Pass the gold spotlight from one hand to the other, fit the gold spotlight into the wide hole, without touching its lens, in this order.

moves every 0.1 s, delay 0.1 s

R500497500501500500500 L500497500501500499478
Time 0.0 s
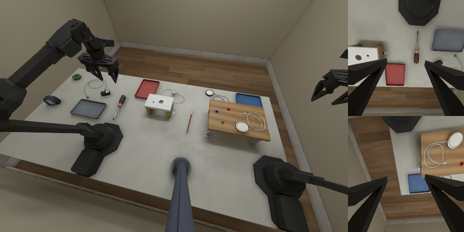C558 R637586323500600499402500521066 L422594362499600499402499522066

L503498502
L508499506
L517502511499499499500
L528506516498499499500
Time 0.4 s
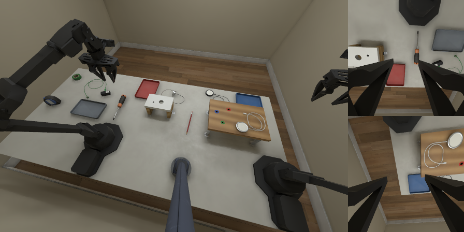C558 R637586323500600499402500521066 L422595362499600498402499521044

L539510521496499499500
L549514525494500499500
L555516529493500500500
L557517530493500500500
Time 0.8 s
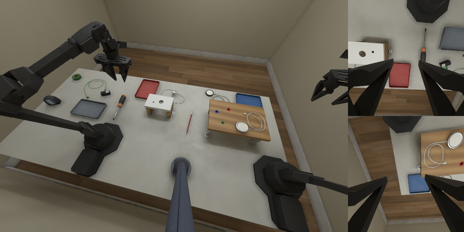C558 R637586323500600499402500521066 L434599369498600492402500520044

L556520530493499500500
L555524530493499500500
L552529529493499499500
L550533527494499499500
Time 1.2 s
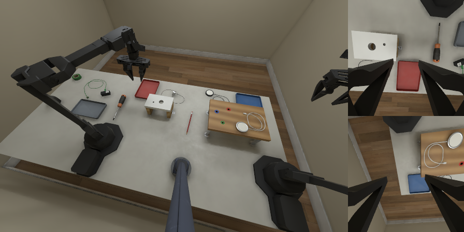C558 R637586323500600499402500521066 L451608378497598482402500519044

L546537524495500499500
L543541522495500499500
L539543520496500499500
L536544519496499499500
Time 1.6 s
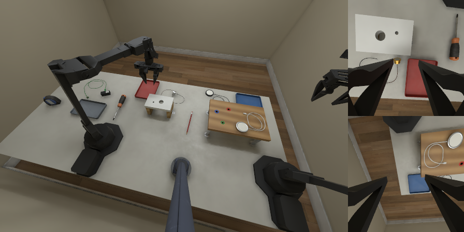C558 R637586323500600499402500522066 L463619384496597476402500518044

L532541517497499499500
L527537514498499499500
L521528511
L516518508500500498500
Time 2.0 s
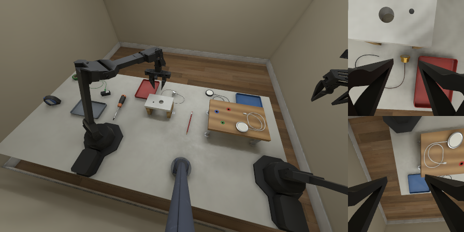C558 R637586323500600499402500522066 L472635389495595470401500517044

L512508505
hold
hold
hold
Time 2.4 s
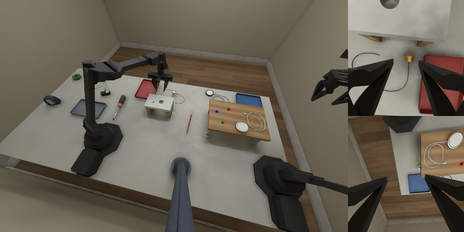C558 R637586323500600499402500522066 L475641391495595468401500517044

hold
L501500503501500499500
L499507503500500500500
L496517505
L494525507
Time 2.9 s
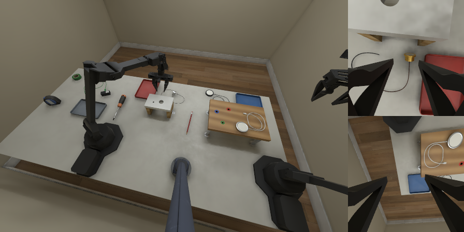C558 R637586323500600499402500522066 L476643391495595468401500517044

L494530508
L495531506
L497529503
L499526500
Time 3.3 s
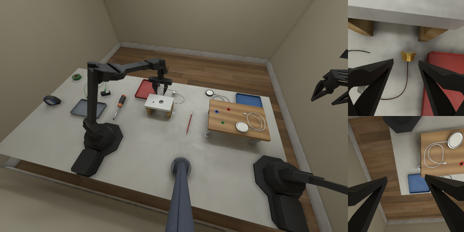C558 R637586323500600499402500522066 L474653393494595468401500517044

L500521497
L500517496
L501512495
L502508496
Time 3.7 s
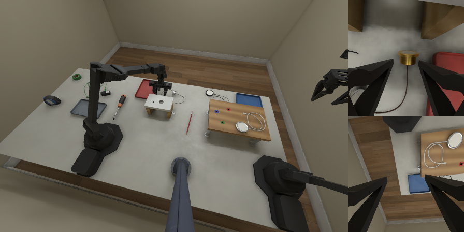C558 R637586323500600499402500522066 L473660392494595468401500516044

L502503497500501499500
hold
hold
hold
L501498500500500499460
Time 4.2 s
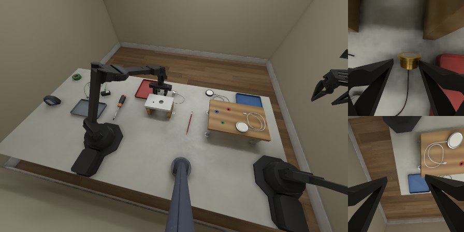C558 R637586323500600499402500522066 L473662391494595468401500517044

L501498500500500499460
L501498500500500499460
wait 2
L501497500501500500460
hold
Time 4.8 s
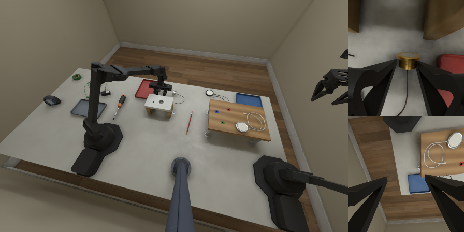C558 R637586323500600499402500522066 L473662391495594467401500517028

hold
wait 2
R500497500501500500483 L502483504503500498500
L503468508504500497500
L503453509505499496500
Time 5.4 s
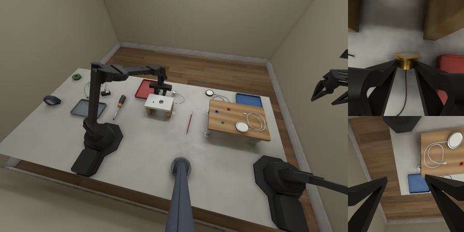C558 R637586323500600499402500522066 L473662391494594467401500517026

L504439509505498494500
L509436507505495492500
L515439503505492489500
L523446500504489486500
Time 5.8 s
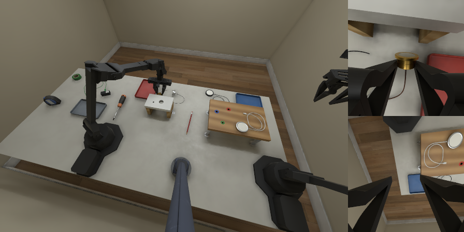C558 R637586323500600499402500522049 L474650392498595468401502514026

R499497500502500500500 L530452497504487483500
R494496502503500500500 L535458496504485482500
R487495505506499501500 L538461496504483481500
R473493511510499502500 L539462495503483480500
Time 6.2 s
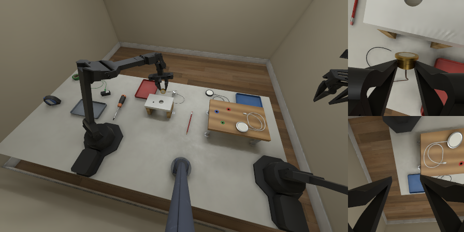C558 R637586323500600499402500522049 L481641391513595470401514501026

R459490517514498503500 L538461496502483480500
R446485523518497504500 L537459498501482480500
R438481528521495505500 L535457499500481480500
R434481532523495506500 L533455499499481480500
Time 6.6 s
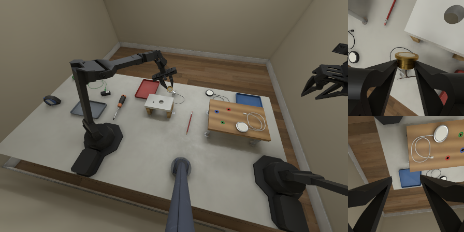C558 R627584328497600509402495521049 L492634390535590475407531482026

R432481535523495506500 L532453499499482480500
R430482534523496506500 L530451498498482480500
R429483534523496506500 L527450498498482480500
R429483532523496506500 L525449498497482480500
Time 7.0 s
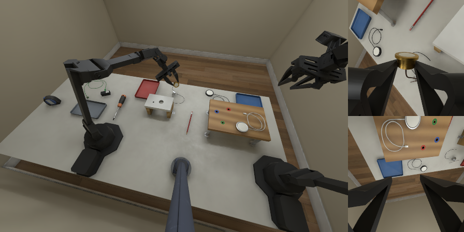C558 R603581340490594533402485514049 L503624390557580482422547460026

R430481531523495506500 L523447500496482480500
R431480531523496506500 L521446501495482480500
R431479532523496506500 L518446501494482481500
R431479533523496506500 L516446501493482481500
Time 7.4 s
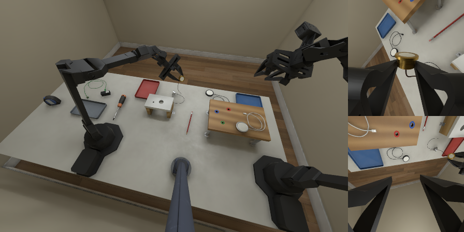C558 R581577349483584552403476506049 L510613391573567490441556442026

R431478533523496506500 L515446500493483481500
R431478534523496506500 L513447500493483481500
R431478534523496507500 L510447500492483481500
R431478532523496507500 L508447501491484481500
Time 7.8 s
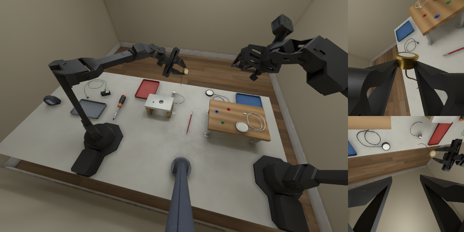C558 R559574359477569569404471497049 L515602392585553500464557426026

R432477531523496507500 L505446502491484481500
R435478530522496506500 L502447502490484482500
R439480531520496505500 L500449502490485482500
R446483533518497505500 L499452501491487484500
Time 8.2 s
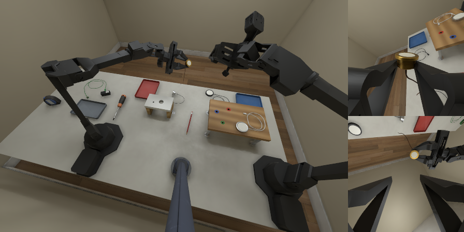C558 R538570369470551581407467487049 L517591394591539510488551415026

R454486534515497504500 L498457501493489486500
R467491532511498504500 L497464500496491489500
R479494529 L497469498498494491500
R489495524
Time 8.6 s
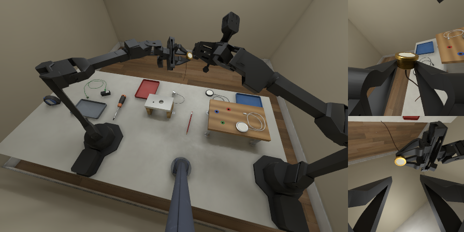C558 R523570379466540585408466479049 L517584396594530518504543410026

R496493518
R499491511
hold
hold
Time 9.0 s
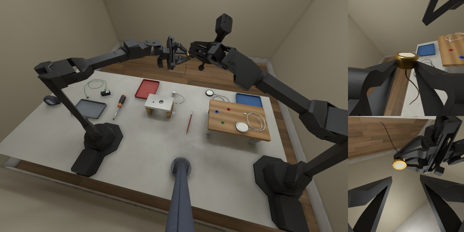C558 R522572385467539586408466480049 L517583396594528519506541409026

hold
hold
hold
hold
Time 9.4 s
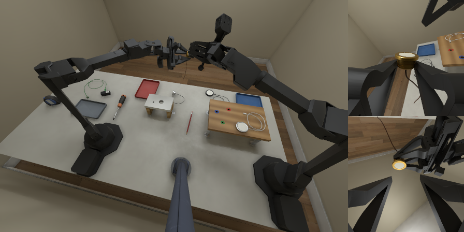C558 R521572385467539586408466480049 L517583396594528519506541409026

hold
hold
hold
R502493503503499500500
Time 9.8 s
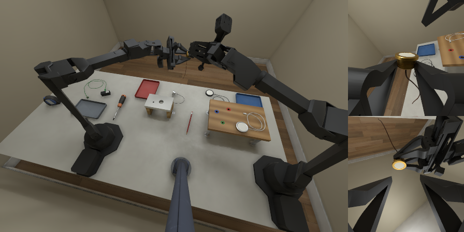C558 R521572385467539586408466480049 L517583396594528519506541409026

R502500506503499498500
R503506511504499497500
R503510514504499496500
R503505516505499497500
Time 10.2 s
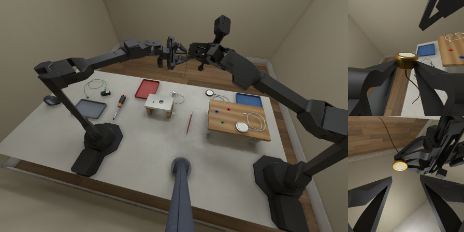C558 R521574387466538586408468478049 L517583396594528519506541409026

R502499516506499498500
R501498516506499498500
R500497516
R498496515
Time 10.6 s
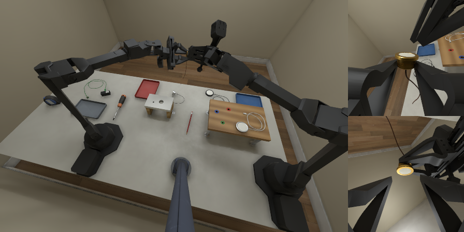C558 R522577391467536587407472476049 L517583396594528519506541409026

R498493514
R498491510
R499490507
hold
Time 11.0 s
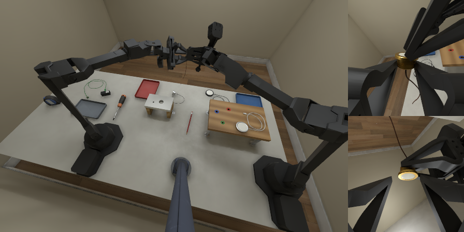C558 R521580396467536588407474476049 L517583396594528519506541409026

hold
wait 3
R500486501502499502476
hold
hold
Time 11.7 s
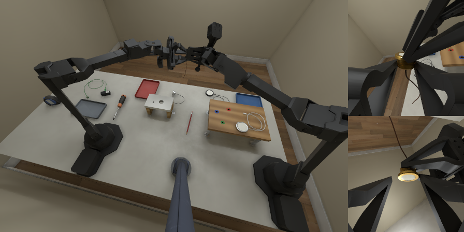C558 R520581396467536587407474476046 L517583396594528519506541409026

hold
R504488502
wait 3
L497481496502500497516
hold
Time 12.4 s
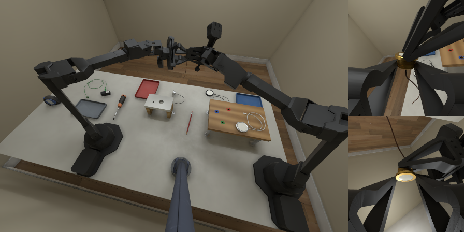C558 R520580396466536587407474475034 L517583396594528519506541409026

hold
hold
L494482495
L490482494
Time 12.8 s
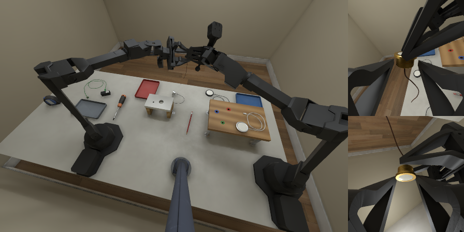C558 R520580396466536587407474475034 L517583396594528519506541409042

L481482493502500498500
L471481492502500498500
R501485497 L461480490
R501480492503498501500 L454481485503499498500
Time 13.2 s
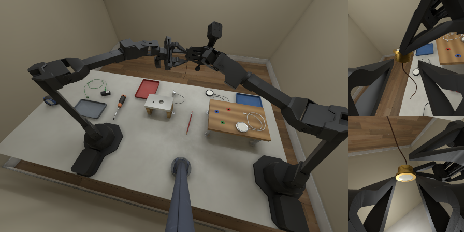C558 R520580396466536587407474475034 L513583394594529519505541409042

R498478486503496500500 L450485479502499499500
R493477479503493499500 L449489473503499501500
R487473472502489498500 L448495469502499502500
R483471466502486497500 L447502466503498502500
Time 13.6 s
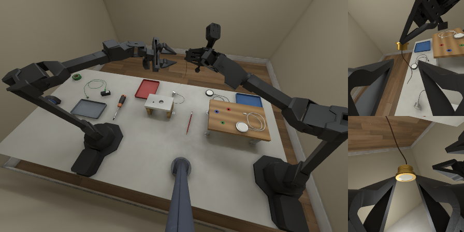C558 R519582395465537586407476473034 L500582390593530520506541409042

R479469462502483496500 L447508463503498503500
R477466459502481496500 L448513461503498503500
R474468456502480495500 L450517460502498503500
R472472455501479495500 L453521459502498503500
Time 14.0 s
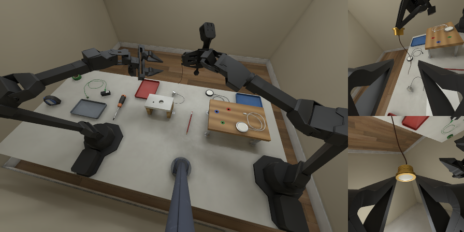C558 R511580384453543577412486455034 L482586378591534522506543410042

R470475455500479495500 L455525459502498503500
R469479456500479494500 L457530459502498503500
R471481458500480495500 L458533461501498503500
R472485461499481495500 L461535464501498503500
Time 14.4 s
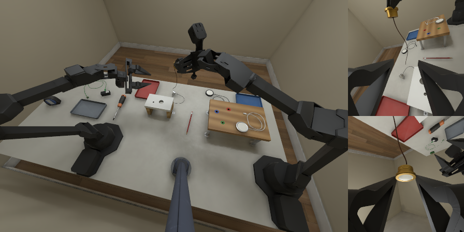C558 R501579371442549564424494435034 L468596365589538524506544411042

R475488466499483495500 L466534468501499503500
R479487471499486496500 L473531473501499503500
R483486475500488497500 L480525478
R487486479500491498500 L486518484
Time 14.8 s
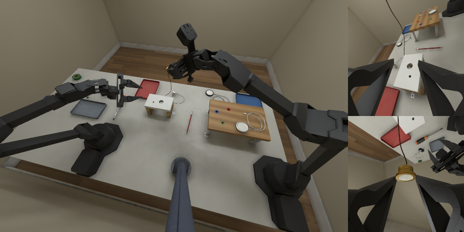C558 R493579361435556552437498423034 L457607355587541526505545411042

R490486483501493499500 L491511490
R492486488501495500500
R495486492501496501500
hold
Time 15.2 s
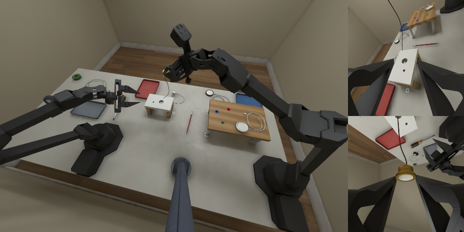C558 R490578357434559547443500418034 L454611351587542526505545411042

hold
hold
hold
hold
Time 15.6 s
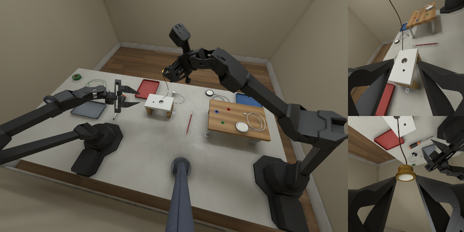C558 R490578356433559545444500417034 L454611351587542526505545411042

hold
R500493500
R499499500501500501500
R497505502
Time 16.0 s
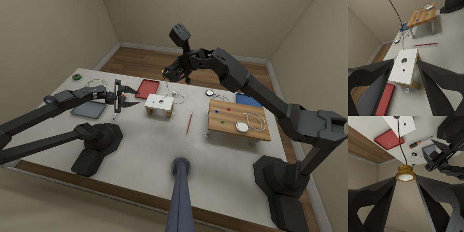C558 R489578356433559545444500417034 L454611351587542526505545411042

R496509502
R495512503
R494513503
R494512503
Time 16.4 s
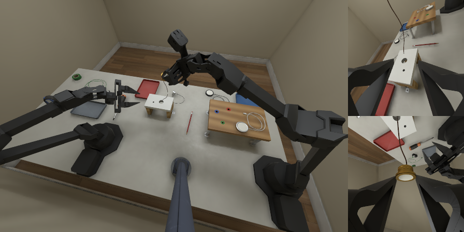C558 R488583357433559545444500417034 L454611351587542526505545411042

R493512504
R493511504
R493510504
R492507506502500502500
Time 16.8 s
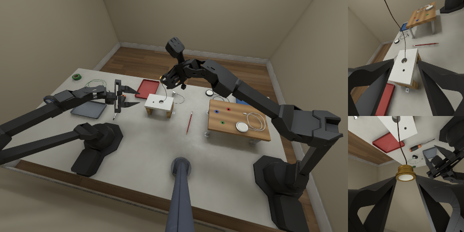C558 R486589358433559545444500417034 L454611351587542526505545411042

R491503508502500503500
R489506510
R488509512503501504500
R486513513
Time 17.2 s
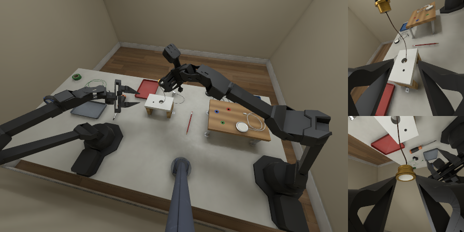C558 R484594360433560545444500417034 L454611351587542526505545411042

R486519514
R490531513
R494539513501501502500
R499544512501501502500
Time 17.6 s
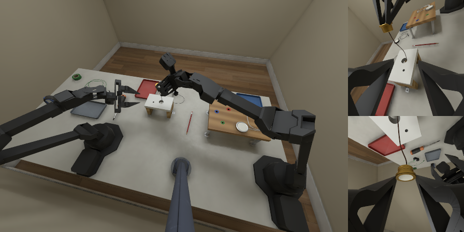C558 R479604364432557546443500418034 L454611351587542526505545411042

R503544511501501502500
R506537510502500503500
R508531509
R506526508
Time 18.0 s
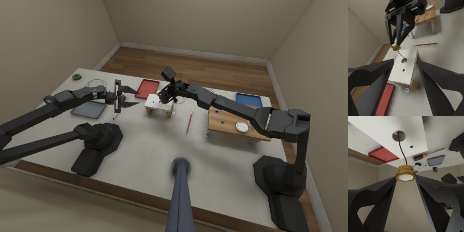C558 R480620367432557547443500418034 L454611351587542526505545411042

R503522507500501501500
R500513505
R498503503
hold
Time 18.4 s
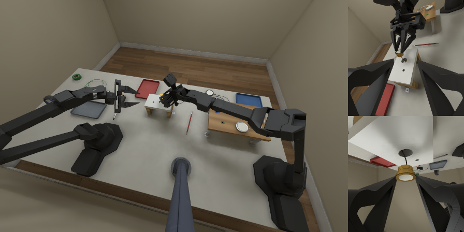C558 R481629368433557547443500418034 L454611351587542526505545411042

hold
R498489502
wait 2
R496490501501500501500
R495493501501500500500
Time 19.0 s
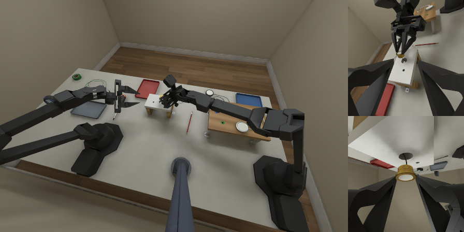C558 R481630368433558546443500418034 L454611351587542526505545411042

R494495501500500499500
R494496501500500499500
R494497500500500498500
R494497501501501498500
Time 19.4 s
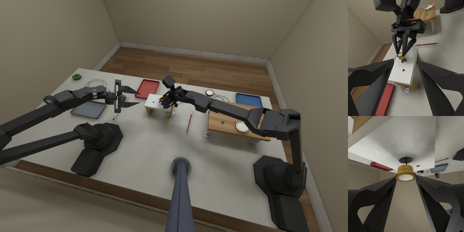C558 R480632369435561546443500418034 L454611351587542526505545411042

R494497501501500498500
R494495501500500498500
R495494500
R496493501500500499500
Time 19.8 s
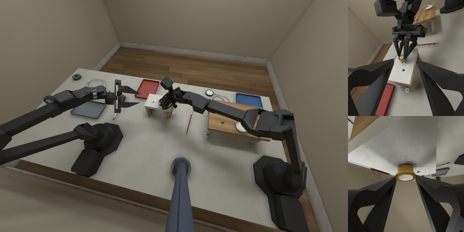C558 R480636369438564545442502419034 L454611351587542526505545411042

R497492501500500499500
R498492501499500498500
R498493500499500498500
R498494500499500497500
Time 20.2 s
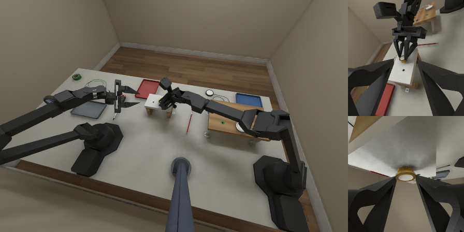C558 R479637369440567544442502418034 L454611351587542526505545411042

R498495500499500497500
R497495501498500497500
R497496501498500498500
R497496501498500498500
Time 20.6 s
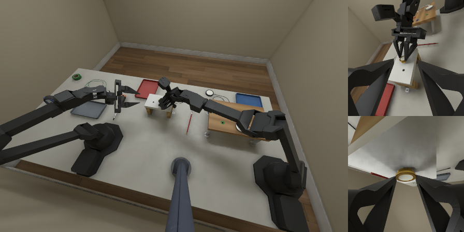C558 R479638369443571542442503418034 L454611351587542526505545411042

hold
hold
hold
R498491501
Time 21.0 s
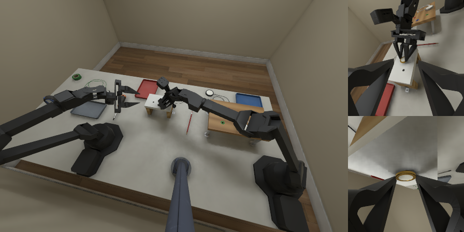C558 R479639369445573541442502419034 L454611351587542526505545411042

hold
R498489501
R498487502501500502511
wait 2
R497486502
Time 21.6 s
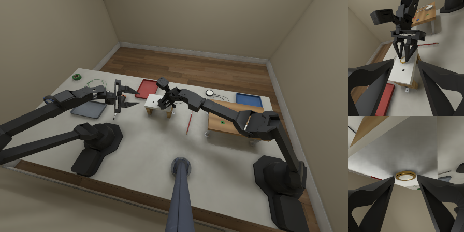C558 R479639369446574540442502419040 L454611351587542526505545411042

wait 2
R499477500502501503500
R502467498503501503521
R507458495503501504500 L500496500
R514448492
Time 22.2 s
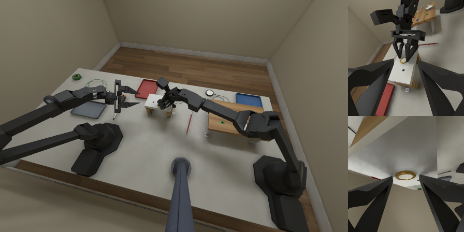C558 R479639368446574540442502419051 L454611351587542526505545411042

R521438490
R525435487
R531435484
R534436482
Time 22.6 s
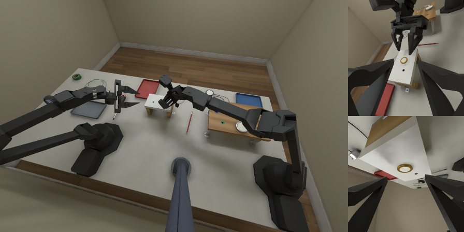C558 R484631364446574540442502419066 L454611351587542526505545411042

R534440481
R531445481502500503500
R524454485
R517462489
